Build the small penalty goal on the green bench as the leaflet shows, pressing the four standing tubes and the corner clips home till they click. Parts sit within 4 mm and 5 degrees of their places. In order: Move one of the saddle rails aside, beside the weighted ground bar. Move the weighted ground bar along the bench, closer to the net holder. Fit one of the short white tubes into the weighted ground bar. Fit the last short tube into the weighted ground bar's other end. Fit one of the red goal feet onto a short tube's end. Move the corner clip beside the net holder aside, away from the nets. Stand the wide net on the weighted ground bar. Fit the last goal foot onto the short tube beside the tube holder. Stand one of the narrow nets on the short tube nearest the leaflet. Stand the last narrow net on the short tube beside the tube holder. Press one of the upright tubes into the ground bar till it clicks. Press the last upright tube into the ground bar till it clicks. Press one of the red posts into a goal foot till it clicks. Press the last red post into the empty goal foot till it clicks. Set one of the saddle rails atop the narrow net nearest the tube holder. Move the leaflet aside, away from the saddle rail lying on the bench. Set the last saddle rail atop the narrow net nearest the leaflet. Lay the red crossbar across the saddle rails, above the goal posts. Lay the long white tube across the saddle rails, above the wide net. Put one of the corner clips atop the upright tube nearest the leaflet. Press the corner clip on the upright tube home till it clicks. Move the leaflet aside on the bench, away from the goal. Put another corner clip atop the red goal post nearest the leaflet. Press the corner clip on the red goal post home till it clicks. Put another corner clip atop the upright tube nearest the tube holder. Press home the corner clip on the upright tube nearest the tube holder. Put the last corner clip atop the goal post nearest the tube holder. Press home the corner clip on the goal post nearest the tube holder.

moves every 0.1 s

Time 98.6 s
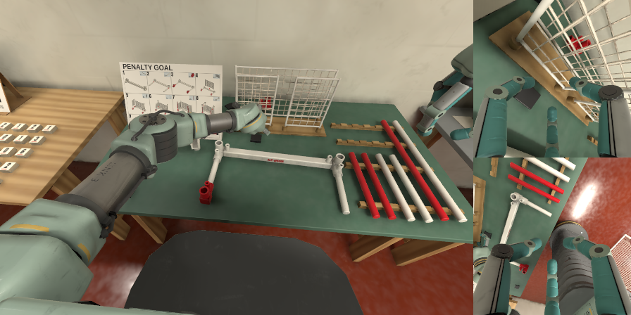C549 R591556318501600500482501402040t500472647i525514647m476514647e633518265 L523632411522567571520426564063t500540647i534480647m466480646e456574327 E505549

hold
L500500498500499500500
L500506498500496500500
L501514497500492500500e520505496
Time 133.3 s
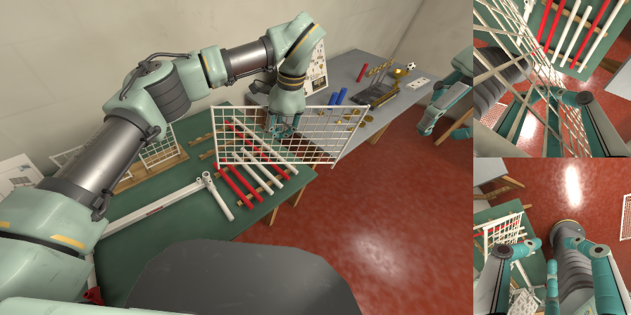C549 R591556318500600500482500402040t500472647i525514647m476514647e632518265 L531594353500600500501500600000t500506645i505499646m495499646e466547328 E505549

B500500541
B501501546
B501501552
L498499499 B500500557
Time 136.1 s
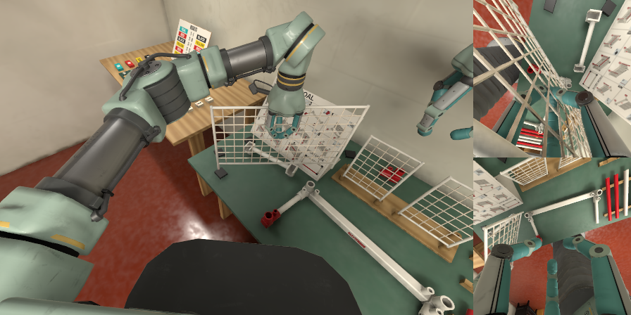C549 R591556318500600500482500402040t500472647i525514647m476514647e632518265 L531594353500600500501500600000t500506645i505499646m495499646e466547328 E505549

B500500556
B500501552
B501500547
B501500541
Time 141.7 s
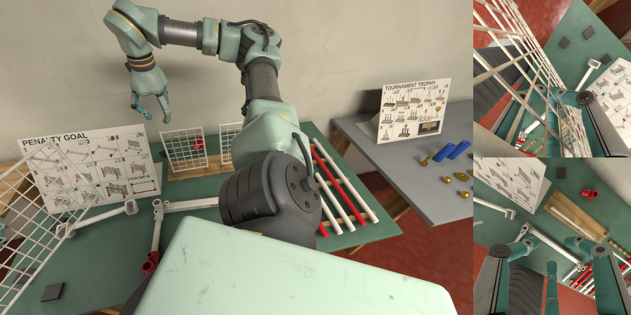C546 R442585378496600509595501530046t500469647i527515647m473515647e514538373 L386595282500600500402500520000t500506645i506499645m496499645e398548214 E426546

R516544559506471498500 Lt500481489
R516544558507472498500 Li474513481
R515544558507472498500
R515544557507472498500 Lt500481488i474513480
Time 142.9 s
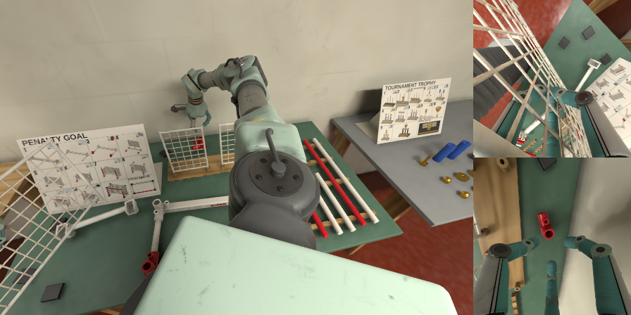C546 R456641437488597523518479596046t500469647i527515647m473515647e508555373 L386595282500600500402500520000t500506646i506499646m496499646e398548213 E426546

R503545514505481498500
R502530506504488499500
hold
R500503497501498500500
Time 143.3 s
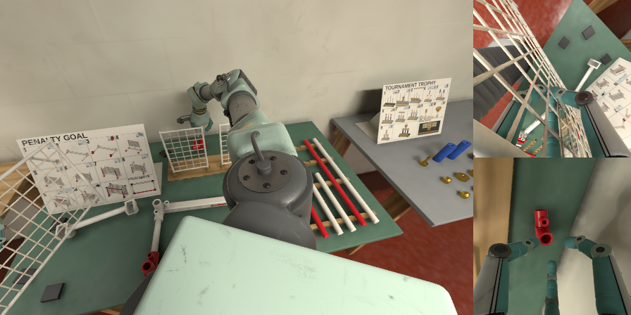C546 R457651440486596525504475597046t500469647i527515647m473515647e502564372 L386595282500600500402500520000t500506646i506499646m496499646e398548213 E426546

R500498497
hold
hold
hold
hold
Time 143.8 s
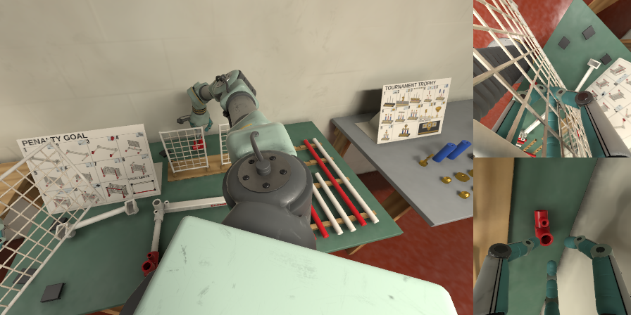C546 R457651441486596525504475597046t500469647i527515647m473515647e501564372 L386595282500600500402500520000t500506646i506499646m496499646e398548213 E426546

R501497496
R500496495
R500495495
hold
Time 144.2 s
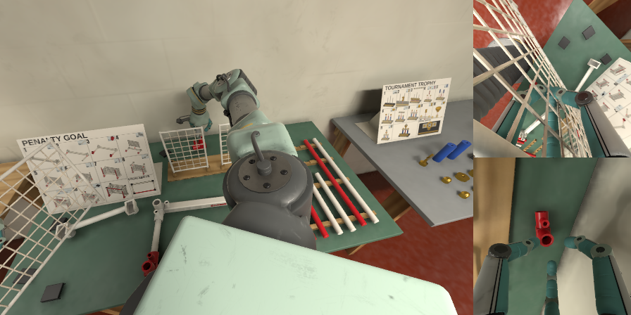C546 R456651440486596525504475597046t500469647i527515647m473515647e502564372 L386595282500600500402500520000t500506646i506499646m496499646e398548213 E426546

hold
hold
R502506498
R502515498
R502524498501501500500
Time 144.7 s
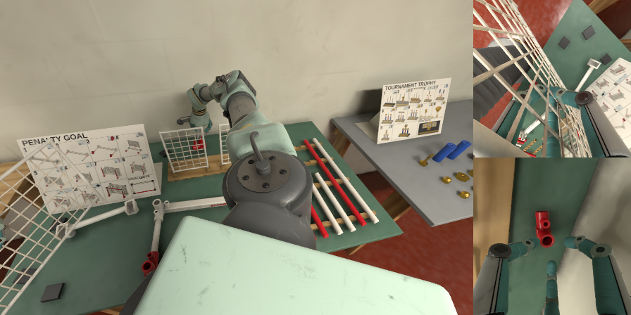C546 R457653440486596525504475597046t500469647i527515647m473515647e501565372 L386595282500600500402500520000t500506646i506499646m496499646e398548213 E426546

R501527498
R501525498
R501521497
R502512497
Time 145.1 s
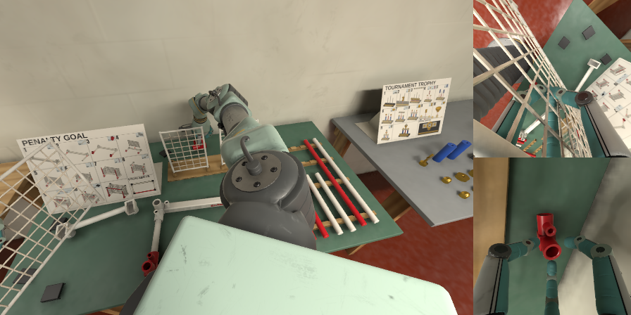C546 R457663440486596526505475597046t500469647i527515647m473515647e496573369 L386595282500600500402500520000t500506646i506499646m496499646e398548213 E426546

R502504497
hold
hold
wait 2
Rt500504500i496498500m504498500
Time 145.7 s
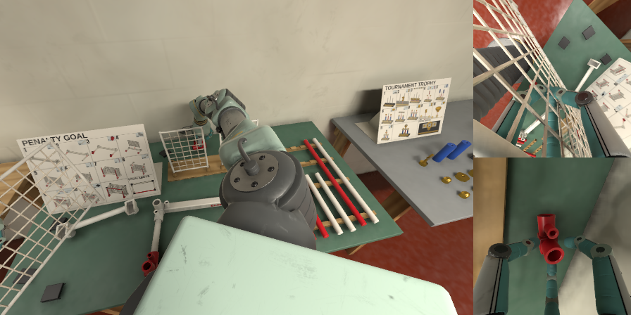C546 R457665440486596526505475597046t500469647i527515647m473515647e494576369 L386595282500600500402500520000t500506646i506499646m496499646e398548213 E426546

Rt500505500i495497500m505498500
Rt500505500m505498500
Rt500505500i495497500m505497500
Rt500505500i495497500m505497500
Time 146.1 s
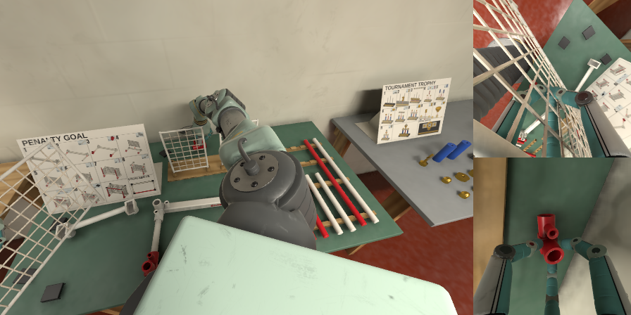C546 R457665440486596526505475597033t500476647i521512647m479512647e494575369 L386595282500600500402500520000t500506646i506499646m496499646e398548213 E426546

Rt500505500i495497500m505497500
Rt500505500i495497500m505497500
Rt500503499i496498498m504498498
Rt500506497i492495495m508495495
Rt500508496i489494494m511494494
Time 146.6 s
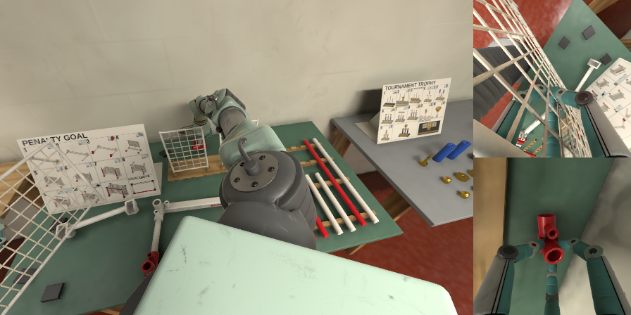C546 R457665440486596526505475597028t500478647i519511647m481511647e494575369 L386595282500600500402500520000t500506646i506499646m496499646e398548213 E426546

Ri490495495
Rt500507497
hold
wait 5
R502484496
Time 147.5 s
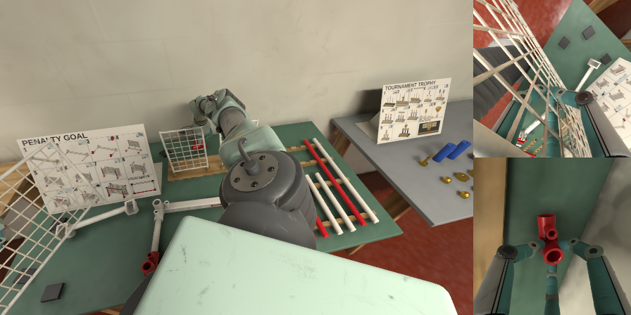C546 R457665440486596526505475597027t500478646i518510646m481511646e494575369 L386595282500600500402500520000t500506646i506499646m496499646e398548213 E426546

R501470496500501501500
R501450494500504501500
R500438492499506500500
R500429490499509500500
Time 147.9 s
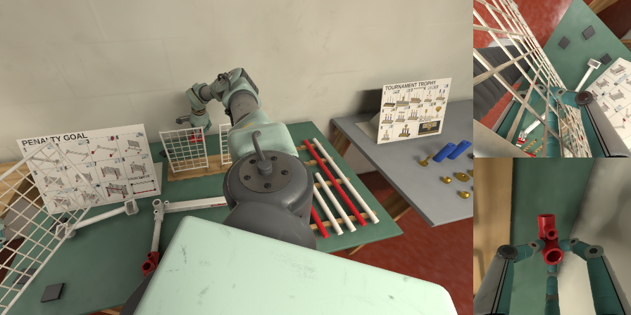C546 R456648439487596526510475596027t500478646i518510646m481511646e503563372 L386595282500600500402500520000t500506646i506499646m496499646e398548213 E426546

R500426490499510499500
R500424490499511499500i491496497m509493496
R499424491499511499500
R499424491499511500500
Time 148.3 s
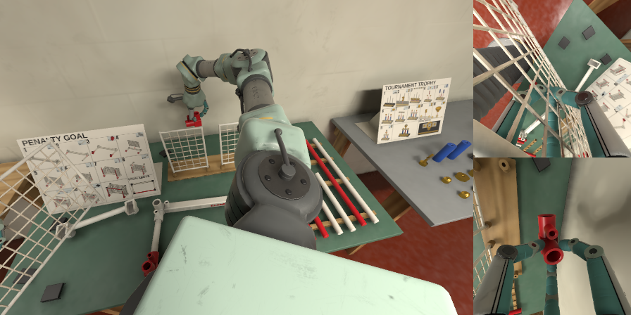C546 R456622437491596527522476594027t500478646i518510646m481510647e512551374 L386595282500600500402500520000t500506646i506499646m496499646e398548213 E426546

R499424490499511500500
R498425486499511499500
R496426481499512499500
R493433468499512499500
